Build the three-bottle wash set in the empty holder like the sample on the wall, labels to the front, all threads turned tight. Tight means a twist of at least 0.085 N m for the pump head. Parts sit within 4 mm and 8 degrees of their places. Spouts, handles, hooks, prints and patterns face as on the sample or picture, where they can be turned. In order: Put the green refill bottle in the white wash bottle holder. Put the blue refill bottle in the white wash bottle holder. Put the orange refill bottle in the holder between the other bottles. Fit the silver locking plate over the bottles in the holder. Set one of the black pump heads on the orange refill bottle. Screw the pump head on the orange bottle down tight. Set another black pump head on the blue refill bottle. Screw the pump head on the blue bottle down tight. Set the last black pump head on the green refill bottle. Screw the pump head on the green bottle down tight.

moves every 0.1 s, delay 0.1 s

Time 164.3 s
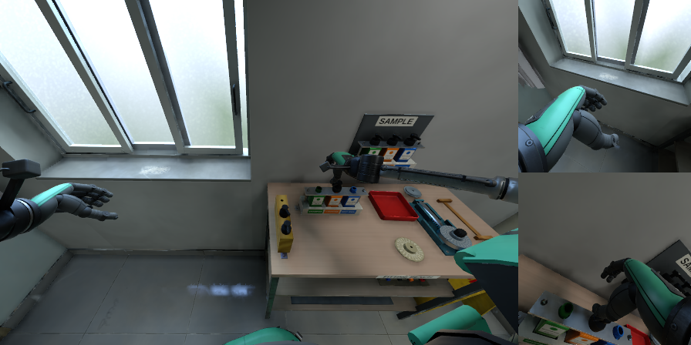C541 R570607374502595532504468595054t515513624i524582625m506582625r490540566l479539560e620540274 L408588316542582538567500425064t515493624i521414625m504414626r488413621l472411609e375539199

R518500487500490500500t500498500
R521500496500490500500
R521500505500490500500t499498499
R517500514500490501500
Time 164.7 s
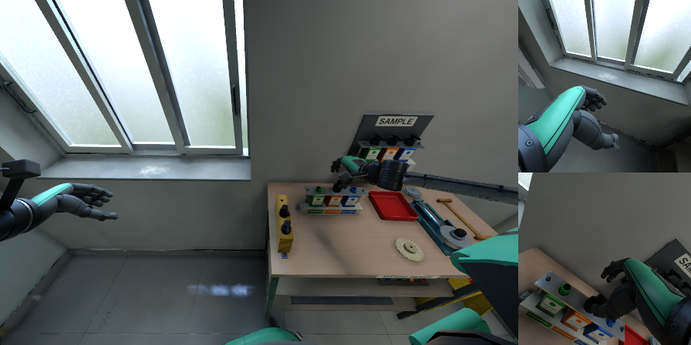C541 R576607369498595532490468594055t517512625i524582625m506582625r490540566l479539560e623537265 L408588316542582538567500425064t515493624i521414625m504414626r488413621l472411609e375539200

R510500519500491501500
R501499522500491500500t498500500
R494499521500491499500
R487499517500491500500t499501500
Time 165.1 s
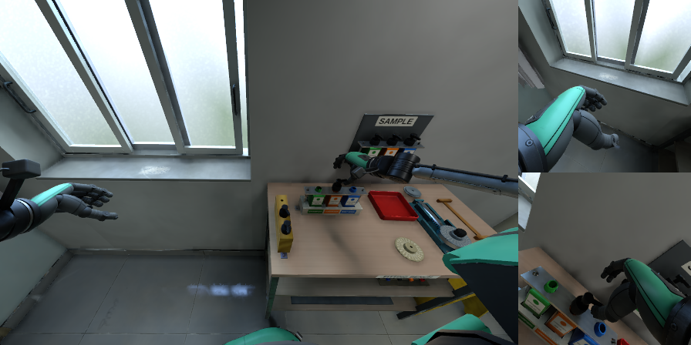C541 R580607376493595531478468592057t516510624i524582625m506582625r490540566l479539560e623537268 L408588316542582538567500425064t515493624i521414625m504414626r488413621l472411609e375539200

R482499512500492500500t500501500
R479499505501492500500
R479499499500492500500
R481499493500492500500
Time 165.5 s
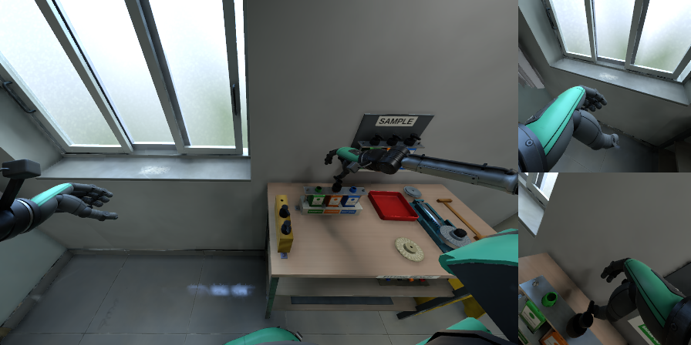C541 R573607381490595530466468589056t515511624i524582625m506582625r490540566l479539560e620540274 L408588316542582538567500426064t515493624i521414625m504414626r488413621l472411609e375539199

R484499489500492500500
R488500487500494500500
R493500489500495500500
R497500493
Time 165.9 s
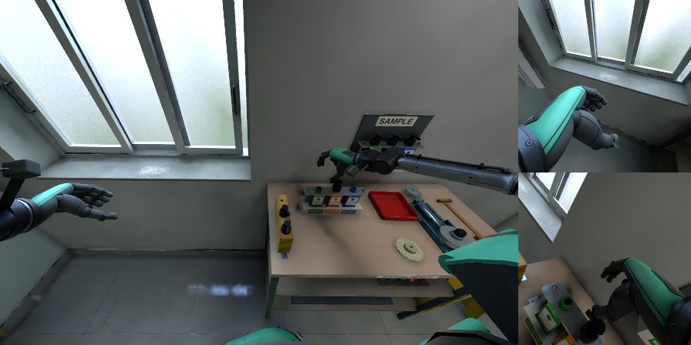C541 R566606377487595529457468585056t515511624i524582625m506582625r490540566l479539560e620540273 L408588316542582538567500425064t515493624i521414625m504414626r488413621l472411609e375539199

hold
hold
hold
R499500495500498500500
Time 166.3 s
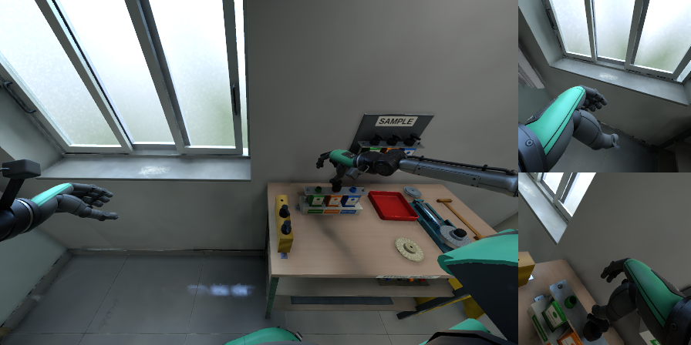C541 R565606376486595528455468583056t515511624i524582625m506582625r490540566l479539560e621539273 L408588316542582538567500425064t515493624i521414625m504414626r488413621l472411609e375539200

R498499491500497500500
R499493494500497500500
R501488501499499500500
R505491501496500498500
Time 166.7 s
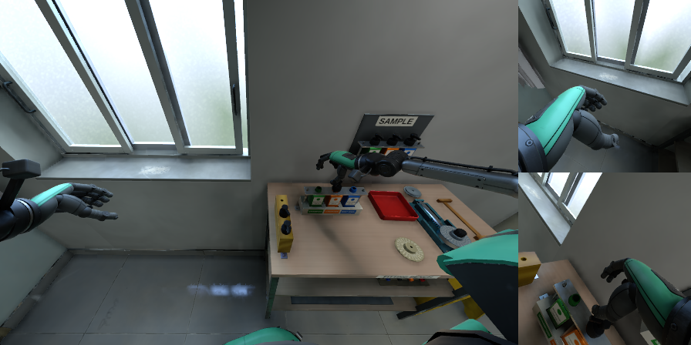C541 R565606373485595528452468582056t515511624i524582625m506582625r490540566l479539560e621539271 L408588316542582538567500425064t515493624i521414625m504414626r488413621l472411609e375539200

R510497496492500495500
R514501492489500494500
R516503490488500493500
R516505489489500493500
